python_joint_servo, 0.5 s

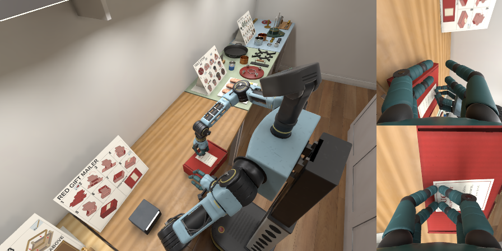R joints 81 15 -109 91 79 -69 -100, 420 -4 95, 2 1 -100, -100 -1 -2, 0, tips 19 -10 131, 19 6 130, -19 5 131, -19 -9 131. L joints 38 59 -115 140 -46 -93 -73, 323 174 145, 90 1 -44, 44 1 90, 22, tips 19 19 131, 19 -19 131, -19 -19 131, -19 19 131. Torso joints 770. Base. Camera -12 517 1059, 48 -49 -73, -76 -65 -7
right.servo_j([1.418, 0.257, -1.902, 1.596, 1.384, -1.198, -1.752])
right.gripper.move(0.000)
right.move_thumb(0.019, -0.010, 0.131)
right.move_index(0.019, 0.006, 0.130)
right.move_middle(-0.019, 0.005, 0.131)
right.move_ring(-0.019, -0.009, 0.131)
left.servo_j([0.671, 1.023, -2.013, 2.452, -0.801, -1.618, -1.274])
left.gripper.move(0.022)
left.move_thumb(0.019, 0.019, 0.131)
left.move_index(0.019, -0.019, 0.131)
left.move_middle(-0.019, -0.019, 0.131)
left.move_ring(-0.019, 0.019, 0.131)
torso.move(0.770)
base.move(0.000, 0.000, 0.000)

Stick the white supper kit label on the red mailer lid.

right.servo_j([1.401, 0.278, -1.925, 1.710, 1.341, -1.203, -1.658])
right.move_thumb(0.019, 0.016, 0.114)
right.move_index(0.019, -0.029, 0.103)
right.move_middle(-0.019, -0.030, 0.102)
right.move_ring(-0.019, 0.029, 0.103)
left.servo_j([0.671, 1.023, -2.011, 2.452, -0.800, -1.622, -1.275])
left.move_index(0.019, -0.018, 0.131)
left.move_ring(-0.019, 0.020, 0.131)
